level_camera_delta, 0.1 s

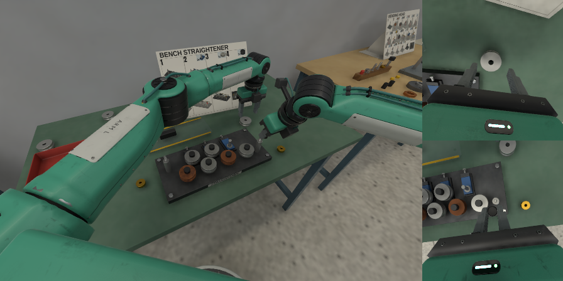R 179 391 403, -19 90 38, 90 1 43, 20. L 162 463 616, 1 100 0, 93 0 36, 65. Camera 526, 0 72 69, 100 0 0

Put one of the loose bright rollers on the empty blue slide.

R501500500500500500489 L500505500
